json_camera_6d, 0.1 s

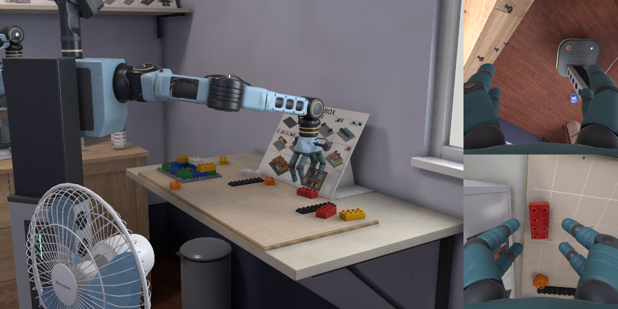R 238 72 1685, 0 98 22, -78 13 -61, 52, tips 19 -34 131, 19 34 131, -19 34 131, -19 -34 131. L -810 -227 2017, 1 98 22, 95 6 -31, 112, tips 19 66 131, 19 -66 131, -19 -66 131, -19 66 131. Base. Camera 510, -1 -98 -22
{"right": {"position": [0.238, 0.072, 1.685], "rotation": [0.620, 0.176, -0.765, -0.785, 0.134, -0.605], "gripper": 0.052, "thumb": [0.019, -0.034, 0.131], "index": [0.019, 0.034, 0.131], "middle": [-0.019, 0.034, 0.131], "ring": [-0.019, -0.034, 0.131]}, "left": {"position": [-0.810, -0.227, 2.017], "rotation": [0.319, -0.208, 0.925, 0.948, 0.064, -0.313], "gripper": 0.112, "thumb": [0.019, 0.066, 0.131], "index": [0.019, -0.066, 0.131], "middle": [-0.019, -0.066, 0.131], "ring": [-0.019, 0.066, 0.131]}, "base": [0.000, 0.000, 0.000]}

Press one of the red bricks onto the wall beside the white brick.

{"right": {"position": [0.240, 0.073, 1.683], "rotation": [0.620, 0.166, -0.767, -0.784, 0.138, -0.605], "gripper": 0.053, "thumb": [0.019, -0.035, 0.131], "index": [0.019, 0.034, 0.131], "middle": [-0.019, 0.034, 0.131], "ring": [-0.019, -0.034, 0.131]}, "left": {"position": [-0.811, -0.226, 2.017], "rotation": [0.319, -0.207, 0.925, 0.948, 0.064, -0.313], "gripper": 0.112, "thumb": [0.019, 0.066, 0.131], "index": [0.019, -0.066, 0.131], "middle": [-0.019, -0.066, 0.131], "ring": [-0.019, 0.066, 0.131]}, "base": [0.000, 0.000, 0.000]}
